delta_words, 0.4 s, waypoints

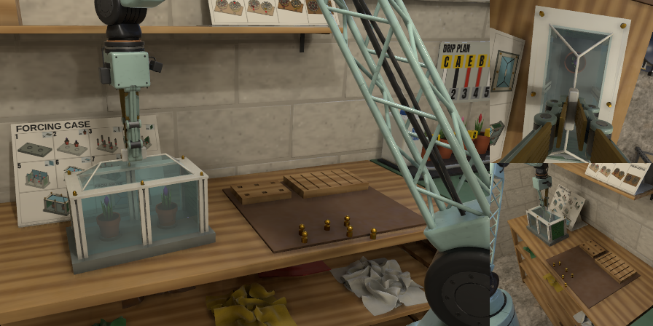R -274 302 994, 0 100 0, 44 0 -90, 13. Camera 550, 0 32 95, 100 -1 0

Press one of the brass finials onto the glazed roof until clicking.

R right 0 open 31
